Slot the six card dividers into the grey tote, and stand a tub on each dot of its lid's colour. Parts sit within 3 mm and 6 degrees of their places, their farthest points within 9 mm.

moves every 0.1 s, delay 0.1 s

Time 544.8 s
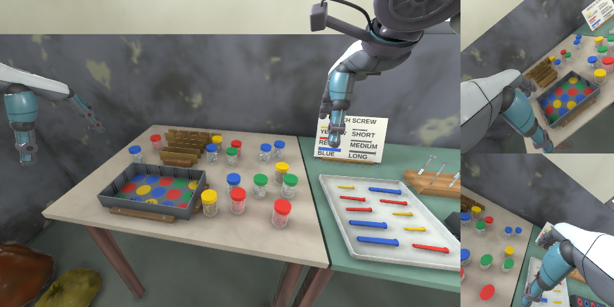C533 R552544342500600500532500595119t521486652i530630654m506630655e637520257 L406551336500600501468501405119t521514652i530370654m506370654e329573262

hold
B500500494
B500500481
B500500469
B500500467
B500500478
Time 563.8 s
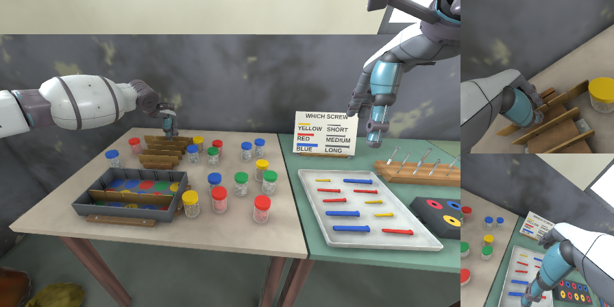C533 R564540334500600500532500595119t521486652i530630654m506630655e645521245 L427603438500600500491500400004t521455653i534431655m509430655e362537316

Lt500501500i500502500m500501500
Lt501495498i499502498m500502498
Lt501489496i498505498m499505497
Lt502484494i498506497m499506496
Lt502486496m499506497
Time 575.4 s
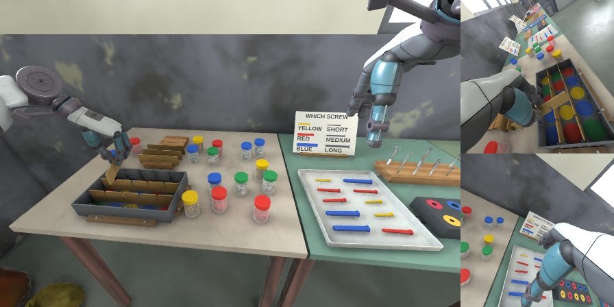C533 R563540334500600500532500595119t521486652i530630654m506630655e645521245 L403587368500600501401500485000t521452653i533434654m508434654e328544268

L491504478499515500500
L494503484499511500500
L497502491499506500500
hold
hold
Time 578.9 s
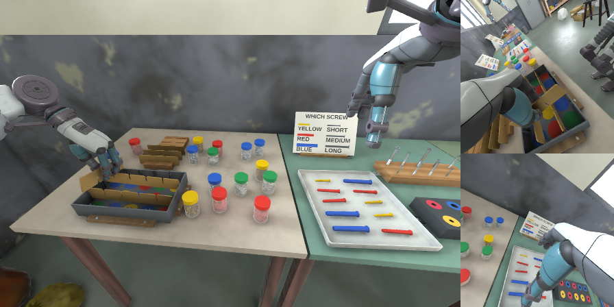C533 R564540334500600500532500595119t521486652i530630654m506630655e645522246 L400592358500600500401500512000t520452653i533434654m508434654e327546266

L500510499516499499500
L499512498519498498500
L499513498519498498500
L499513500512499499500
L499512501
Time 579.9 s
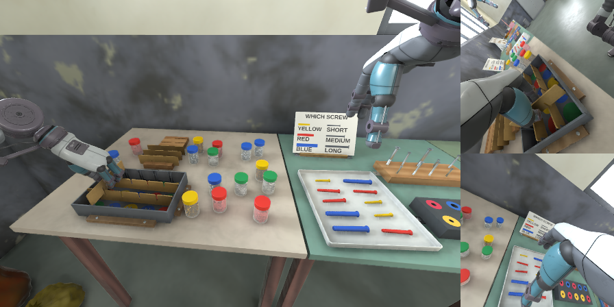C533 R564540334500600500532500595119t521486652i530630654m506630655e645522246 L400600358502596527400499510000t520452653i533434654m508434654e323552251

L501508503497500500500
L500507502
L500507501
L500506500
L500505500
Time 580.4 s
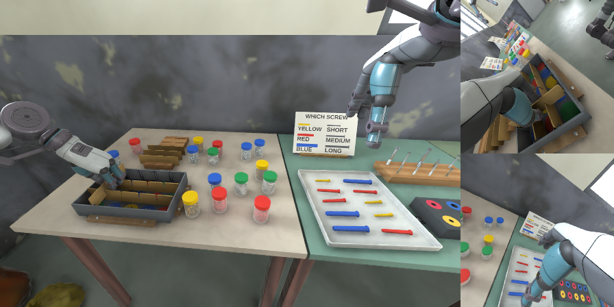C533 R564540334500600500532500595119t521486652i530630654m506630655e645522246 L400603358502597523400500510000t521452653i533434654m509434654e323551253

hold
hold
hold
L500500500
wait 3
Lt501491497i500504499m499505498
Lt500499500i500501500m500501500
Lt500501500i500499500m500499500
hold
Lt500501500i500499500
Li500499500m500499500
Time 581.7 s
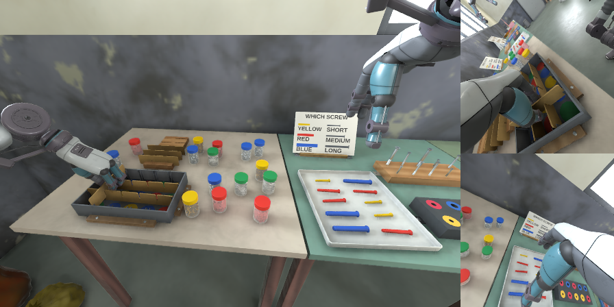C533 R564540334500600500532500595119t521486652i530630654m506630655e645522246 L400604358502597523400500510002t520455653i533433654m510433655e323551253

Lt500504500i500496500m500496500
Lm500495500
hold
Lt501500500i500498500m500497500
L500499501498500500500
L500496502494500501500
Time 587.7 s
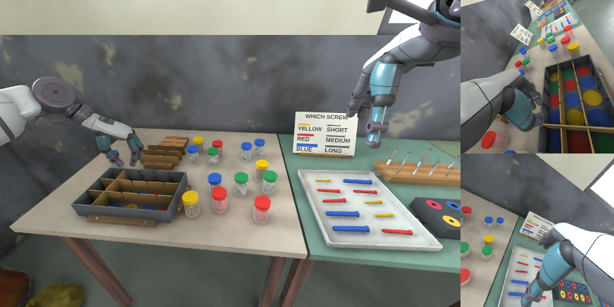C533 R564540334501600500532500595119t521486652i530630654m506630655e645522246 L407593377500600499408500461018t521461653i534423655m509422654e329543272

L511502526501481501500
L511501525501481501500
L511502525501481500500
L511502525502481500500e507496515
L511502525501481500500e508496517
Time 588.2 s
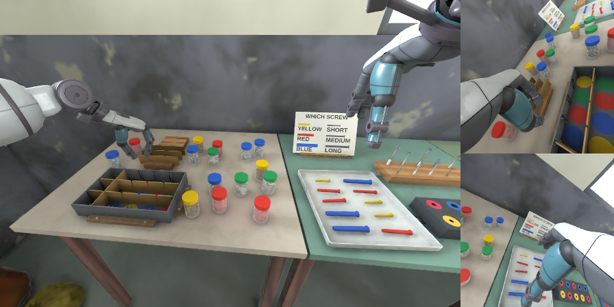C533 R564540334501600500532500595119t521486652i530630654m506630655e645522246 L413593391500600499427499432019t521462653i534423655m509422654e333539279

L512502525501481500500e509495518
L512501526501481501500e512492520
L511502525501481501500e513493521
L511501525501481501500
L511502526501481500500
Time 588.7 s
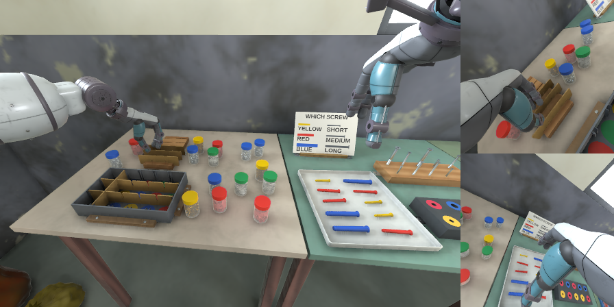C533 R564540334501600500532500595119t521486652i530630654m506630655e645522246 L419594404500600499455499411019t521462653i534423655m509422654e339536290

L511502526501481500500
L511502524501482501500
L509501520501485501500
L507501515501489501500
L503501508501494501500
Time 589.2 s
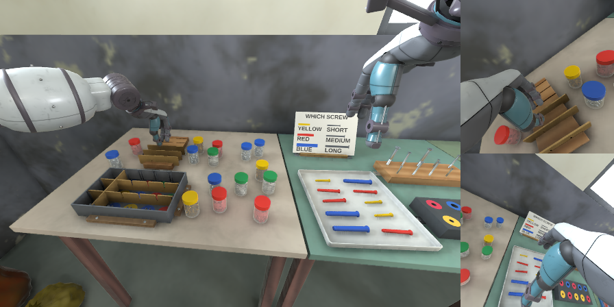C533 R564540334501600500532500595119t521486652i530630654m506630655e644522246 L425594417501600500486500401019t521462653i534423655m509422654e348531301

hold
hold
L500500500500500500500
L500502500t500500501i500502500m500502500
L500512499t500496501i500506500m500505500
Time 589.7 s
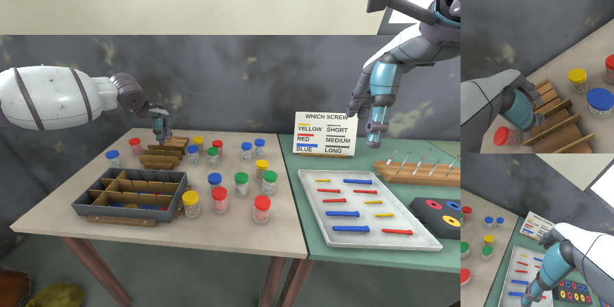C533 R564540334501600500532500595119t521486652i530630654m506630655e645522246 L426594419500600500491500400019t521462653i534423655m509422654e350530303

L499521498
L498522499t500494500i500506500m500505500
L499517500t500494500i500506500m500505500e499508501
L500509500t500494500i500506500m500505500
Lt500494500i500505500m500505500
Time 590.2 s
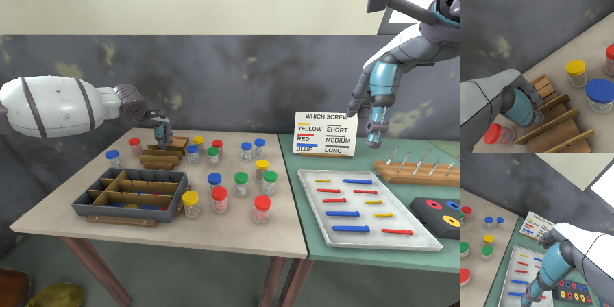C533 R564540334500600500532500595119t521486652i530630654m506630655e645522245 L425603419500600500491500400006t521456654i534430655m509429655e350533303

Lt500498499i500502499m500501500
Lt501493497i499504498m500502498
Lt502487495i498507497m499504497
Lt502484495i498509497m499506497
hold
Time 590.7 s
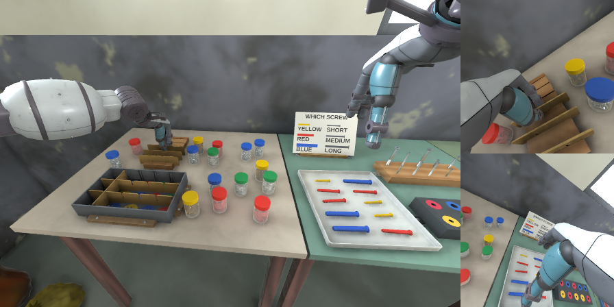C533 R564540334500600500532500595119t521486652i530630654m506630655e645522246 L425604419500600500491500400000t521452653i534433655m509432654e350534304

hold
hold
L500498500
L500489500
L500478500
L500469498500501500500
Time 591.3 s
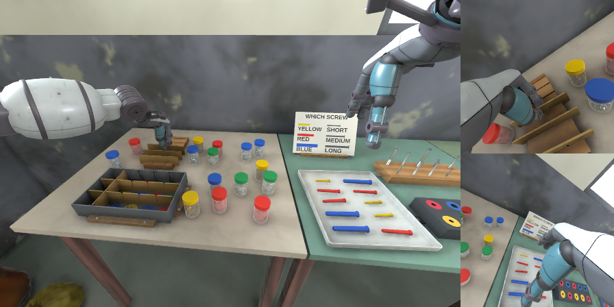C533 R564540334500600500532500595119t521486652i530630654m506630655e645522245 L425602419500600500491500400000t521451653i534433655m509433654e350533303

L499468495500504500500
L497478488500509500500
L496490481499514500500
L495497477499517500500
L495499476500518499500
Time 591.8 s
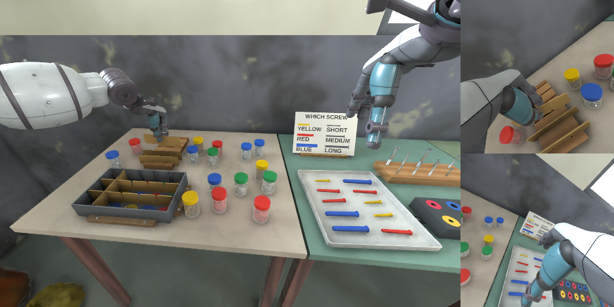C533 R564540334500600500532500595119t521486652i530630654m506630655e645522246 L424590414499600500479500402000t521451653i534434655m509432654e346531298

L495500475500518499500
L495499475499518500500
L495499475499519500500
L495500475499519499500
L495501475499518499500
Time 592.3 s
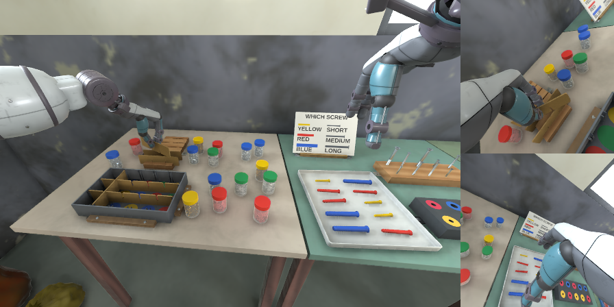C533 R564540334500600500532500595119t521486652i530630654m506630655e645522246 L422589401499600501448500415000t521451653i534434655m509432654e338535288

L495500475499518499500
L495500475499519500500
L495500475499519500500
L496500475499518499500
L496500475499518499500
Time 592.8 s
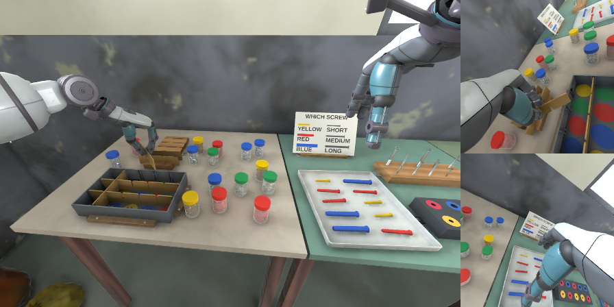C533 R564540334500600500532500595119t521486652i530630654m506630655e645522246 L419589387499600501422500437000t521451653i534434655m509432654e333539280

L495500475499519500500
L495500475499519500500
L495500475499518500500
L495500475499518500500
L495500475499518500500
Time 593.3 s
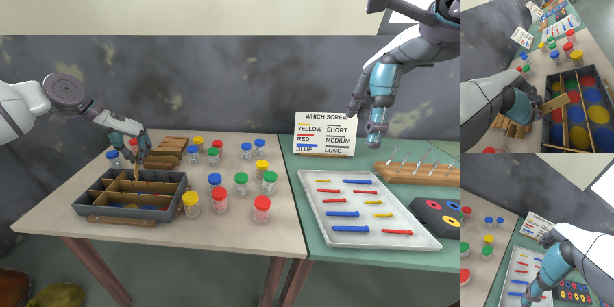C533 R564540334500600500532500595119t521486652i530630654m506630655e645522245 L417589374500600501406500466000t521451653i534434655m509432654e330542274

L495500475499519500500
L495500475499519500500
L495500476499518500500
L496500480499514500500
L497500485498510500500
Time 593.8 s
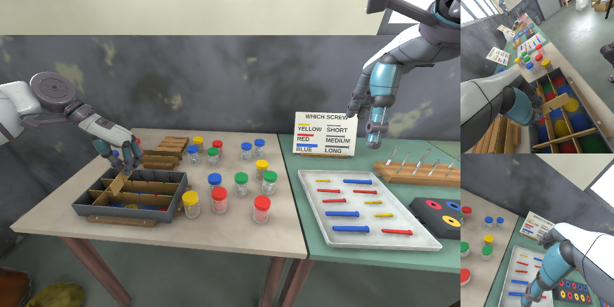C533 R564540334500600500532500595119t521486652i530630654m506630655e645522246 L414589361500600501400500499000t521451653i534434655m509432654e329544270

L499501492498506500500
hold
L500500500t501486495i497509496
hold
L499500500
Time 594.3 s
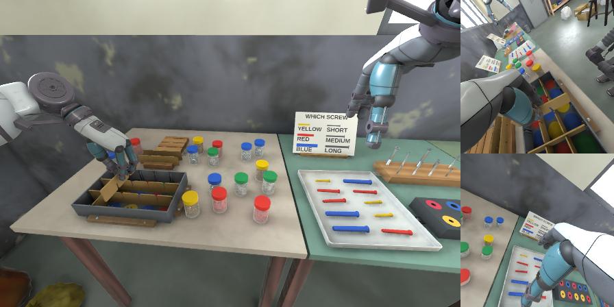C533 R564540334500600500532500595119t521486652i530630654m506630655e645522245 L413589356500600500400500509000t521452653i534434655m509432654e328544269

L500504501502498500500
L500508502504496500500
L500510502
L499509500
L500507498
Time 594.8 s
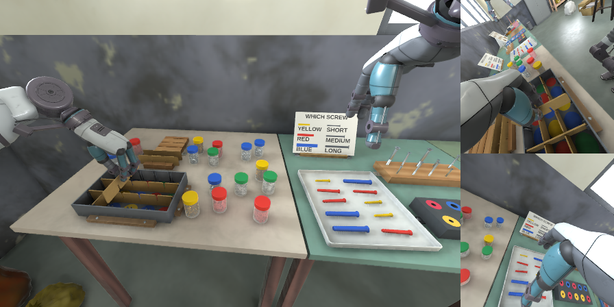C533 R564540334500600500532500595119t521486652i530630654m506630655e645522246 L413592357500600503400500506000t520452653i533434655m509432654e328545268

L500505496
L500506498499500500500
L499508500497500500500
L500512502496500500500
L500515503497500501500
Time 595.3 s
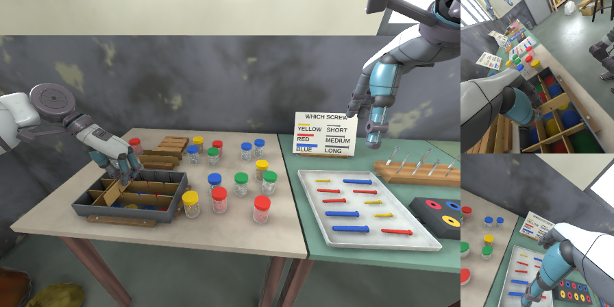C533 R564540334500600500532500595119t521486652i530630654m506630655e645522246 L413596357500600501400500505000t520452653i533434654m509432654e328546268

L499520502498500501500
L498521501
L499519500
L499515500
L499510500
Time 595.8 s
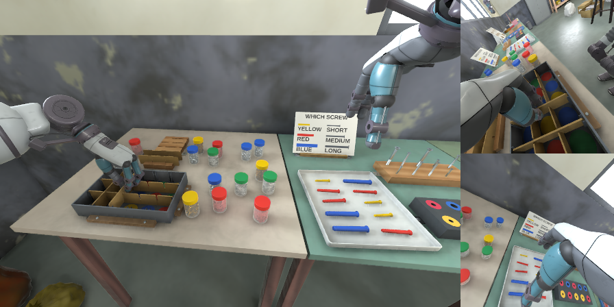C533 R564540334500600500532500595119t521486652i530630654m506630655e645522246 L413604357500600498400500505000t520451653i533434655m509433654e328545270

hold
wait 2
Lt501493498i499504499m500503499
L499501501500499500500t500501500i500501500m500501500
Li500499500m500499500
hold
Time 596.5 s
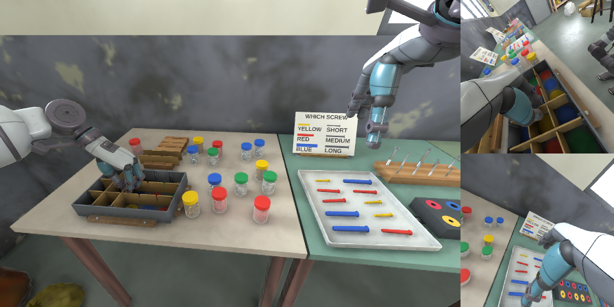C533 R564540334500600500532500595119t521486652i530630654m506630655e645522246 L413605357500600498400500505000t521452653i533433655m509432654e328545269

Lt500500499i500499500m500499500
L499499500t500501500i500499500m500499500
L500490500t500505500i500495500m500495500
L500479501500499500500t500509500i500486500m500490499
L501471506500495500500t501507500i500490499m500491500
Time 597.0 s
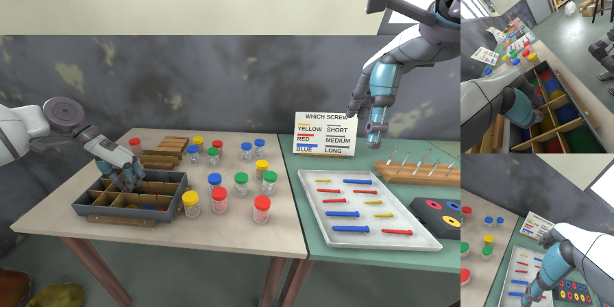C533 R564540334500600500532500595119t521486652i530630654m506630655e645522245 L413603357500600498400500504007t520456653i533429655m509428654e328546269

L503471511500490500500i500496499m500496500
L504481517500486500500i500501500m500500501
L505493521500483500500
L505499522500482500500
L505500522500482500500
